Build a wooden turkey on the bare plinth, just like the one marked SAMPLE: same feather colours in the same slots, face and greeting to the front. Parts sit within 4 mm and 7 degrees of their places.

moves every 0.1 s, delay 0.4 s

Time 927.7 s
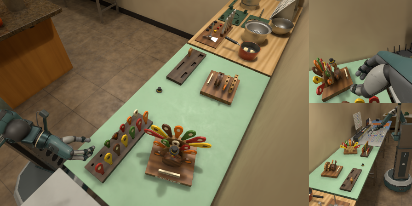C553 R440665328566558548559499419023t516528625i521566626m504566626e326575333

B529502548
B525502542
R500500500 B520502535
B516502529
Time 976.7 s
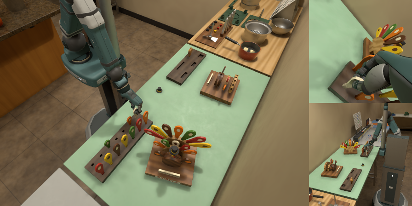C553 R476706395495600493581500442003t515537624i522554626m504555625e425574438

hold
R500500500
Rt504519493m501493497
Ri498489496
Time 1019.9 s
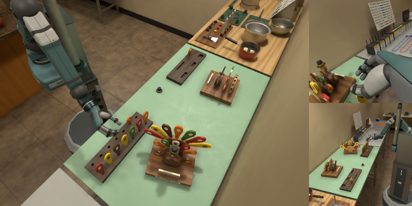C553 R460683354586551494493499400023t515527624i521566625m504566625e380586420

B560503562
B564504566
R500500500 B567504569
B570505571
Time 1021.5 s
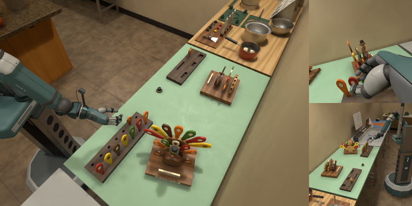C553 R458683373565551556566499425023t515527624i521566625m504566625e355586362

B536502535
B529502527
B521501520
B514501513
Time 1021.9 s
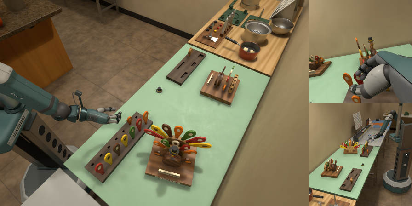C553 R456683375556551566577499436023t515527624i521566625m504566625e355586349

R500500500 B507501507
hold
hold
hold
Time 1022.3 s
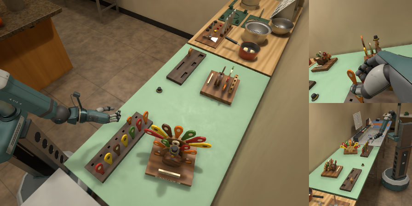C553 R455683376551551570581499442023t515527624i521566625m504566625e356586343

hold
hold
hold
hold
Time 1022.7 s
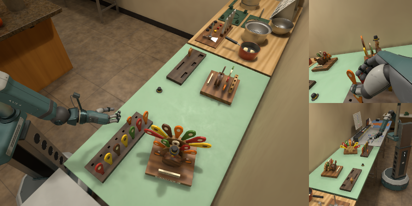C553 R455683375550551570582499442023t515527624i521566625m504566625e357586343

hold
R507515501501500499500t500499500i500501500m501501500
R515530503502501499500
R520540505503501499500
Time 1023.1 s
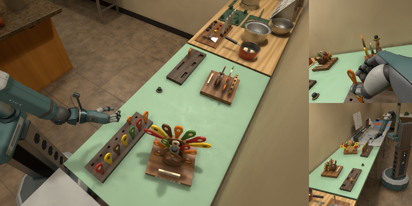C553 R455683376550551570582499442023t515527624i521566625m504566625e357586343

R520541506503501498500
R516538507502500498500
R513534508
R510528509501499500500
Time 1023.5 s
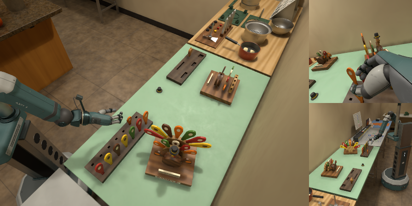C553 R459691377551549571581499442025t515527624i521567625m504567625e365595345

R507521508
R504511504
hold
R500500499
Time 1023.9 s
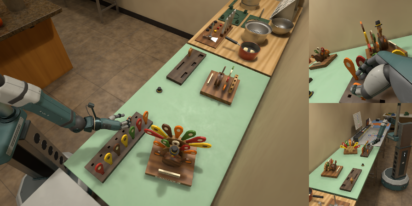C553 R466707381551546572582500442025t515527624i521567625m505567625e374610348

hold
hold
hold
Rt500505500i500496500m500495500
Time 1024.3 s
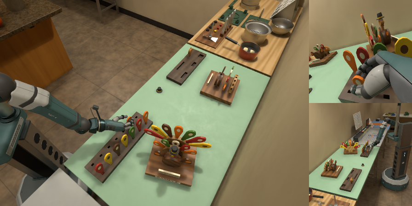C553 R467711382551546573582500443025t515527624i521567625m505567625e375613349

hold
Ri500496500m500495500
Rt500504500i500496500m500495500
Rt500504500i500496500m500495500
Ri500496500m500495500
Rt500504500i500495500m500495500
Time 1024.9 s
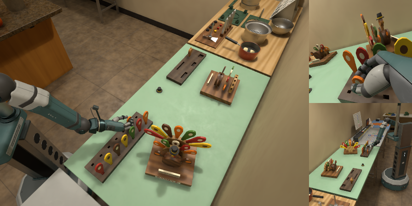C553 R467711382551546573582500443017t515531624i521563625m505562625e375613349

Rt500504500i500495500m500495500
Rt500499500i500495500m500499499
Ri500495500
Rt500503499i500499500m500498499
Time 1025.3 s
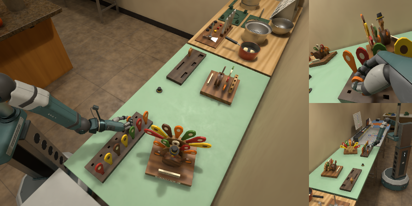C553 R467711382551546573582500443007t515535624i521558625m505556626e375613349

Rt501512497i499497498m500495499
Rt501519494i499493496m500493498
Rt502521492i499489495m500492496
R499498500i499488495m500491496
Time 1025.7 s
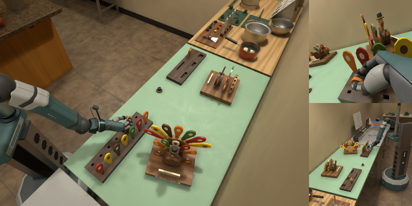C553 R467711382551546573582500443006t515533625i522554626m505555625e375613349

R499494500t502519493
R500489500
R500485501
R499482501
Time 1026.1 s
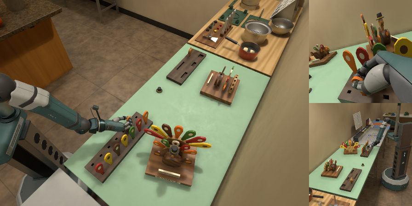C553 R467711382551546573582500443002t515537624i521554625m504555626e375612349

R499480501
R500483500
R500491500
hold
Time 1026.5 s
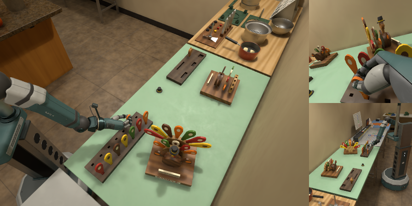C553 R467705382551546573582500443002t516537624i521554625m504554626e373608348

hold
hold
Rm501492496
hold
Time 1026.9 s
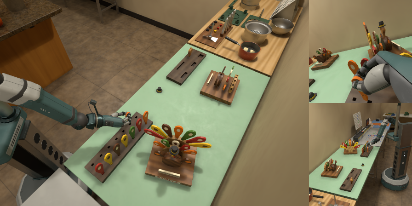C553 R467701383551546573582500443002t516537624i521554625m504554626e371604348

hold
Rt501519493
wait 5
R500489500496498501500
R500479499491497502500
R500476499487495503500
R500478499484494503500
R501479499483493504500
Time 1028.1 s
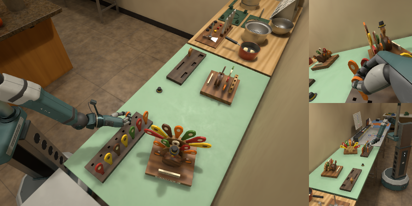C553 R467699383550548572582499443002t516537624i521554625m504554626e370603348

R501480499484492504500
R501481500484492504500
R501482500484491504500
R501482500484491504500
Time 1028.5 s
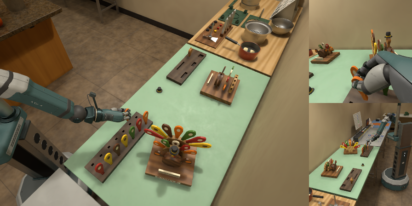C553 R467690382542565564587492452002t516537624i521554625m504554626e364594346

R501483500485490504500
R501482500485490504500
R501483500485490504500
R501483500486489505500
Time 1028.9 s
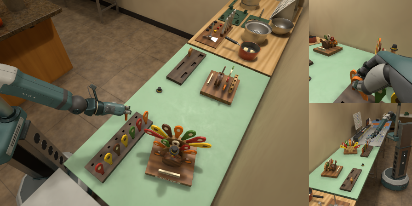C553 R467683381530581551593487466002t516537624i521554625m504554626e359589345

R500483500486489505500
R500484500487489504500
R501484501487488504500
R501484501487488505500
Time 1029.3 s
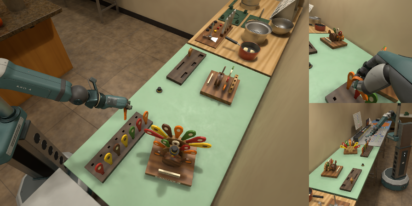C553 R467676380518592536598487484002t516537624i521554625m504554626e357587344

R501485500488488505500
R501486500489489504500
R500488500491490503500
R500493501495494502500
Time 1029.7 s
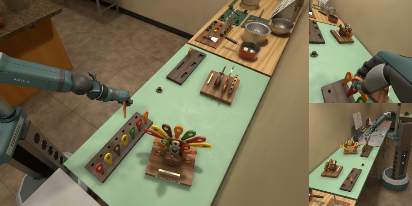C553 R467670380507598519600493503002t516537624i521554625m504554626e357586344

hold
hold
R500499500500500500500
hold
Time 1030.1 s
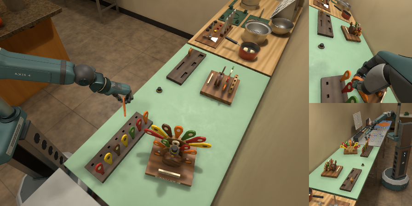C553 R467665379500600507598499517002t516537624i521554625m504554626e358587345

B500500499
B497500496
B490500489
R499500500 B482500482
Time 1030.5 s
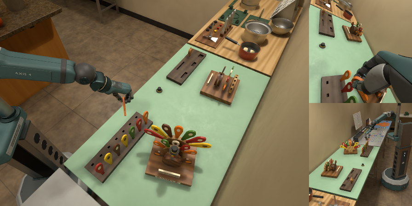C553 R467665379500600507598499518002t516537624i521554625m504554626e358588345

B474500478
R500500501 B467500473
R500500500 B460500466
B454501458
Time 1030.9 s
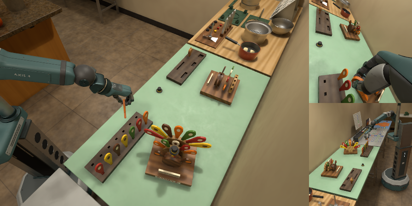C553 R468665374500600507599499513002t516537624i521554625m504554626e357588346

B449501450
R500500499 B444501443
B439502437
R500500500 B436503431
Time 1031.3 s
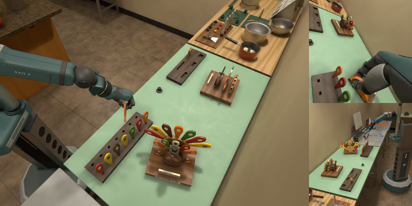C553 R470665370501600507600499500002t516537624i521554625m504554626e357588355

B433503426
B431503424
B428504420
R500500500 B428504418
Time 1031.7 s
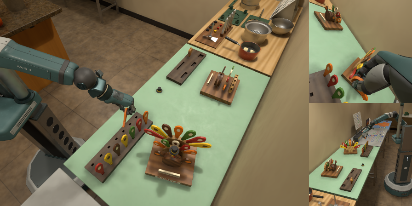C553 R472665362502600506598499481002t516537624i521554625m504554626e358588370

B428505418
B430505419
B431505422
B434504427
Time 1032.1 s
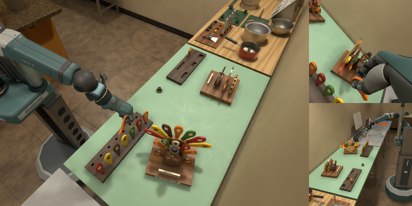C553 R471665352504600505591499458002t516537624i521554625m504554626e362587386

B437504430
B441504433
B447503439
B452503446
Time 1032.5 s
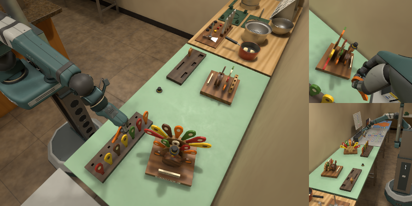C553 R468665342505600504579499438002t516537624i521554625m504554626e370587400

R500500500 B458502453
R500500500 B464502461
B471501468
B479501476
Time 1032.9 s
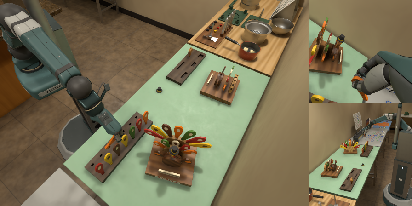C553 R464665334505600503566499425002t516537624i521554625m504554626e378587410

R500499500 B486501484
B493501492
B496501499
B492501503
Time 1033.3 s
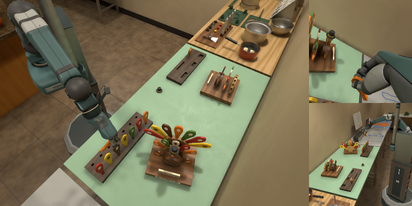C553 R462665330506600503558499419002t516537624i521554625m504554626e384587414

B483501507
R502500502 B474500514
B467500521
B461500525
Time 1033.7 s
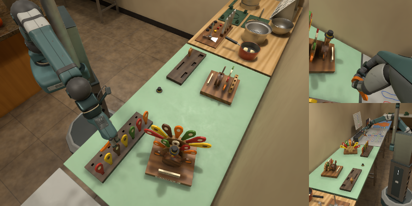C553 R463665331506600503557499418002t516537624i521554625m504554626e386588416

R500500500 B454499529
B448498533
B442498534
B437498535
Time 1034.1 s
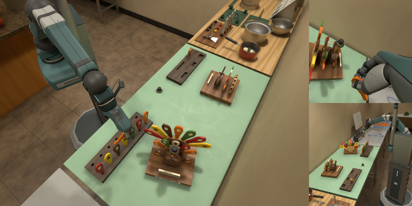C553 R480665342506600503560499420002t516537624i521554625m504554626e400588424

B434497538
B431497540
B429496538
B427496538
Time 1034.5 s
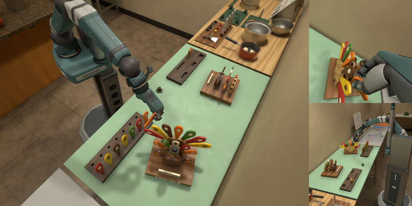C553 R511665366506600504567499426002t516537624i521554625m504554626e424588441

B427496537
B428497535
B430497533
B432497533
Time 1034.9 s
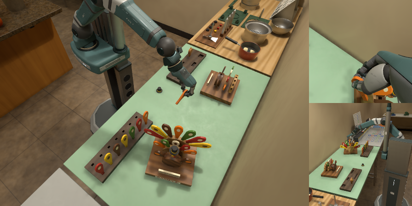C553 R547665401505600504575499434002t516537624i521554625m504554626e452588465

B436497531
B440497528
B444498525
B450498522
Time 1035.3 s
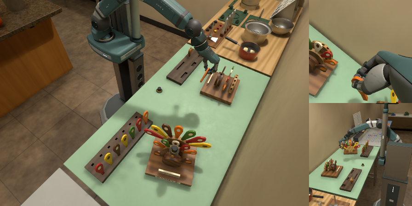C553 R579665439505600505582499443002t516537624i521554625m504554626e477588492

B457498521
B464498517
R498499498 B471499512
B478499508
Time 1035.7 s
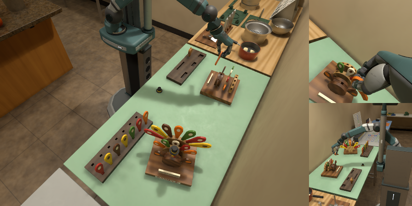C553 R600665471504600505586499450002t516537624i521554625m504554626e495588515

B486499506
hold
hold
hold
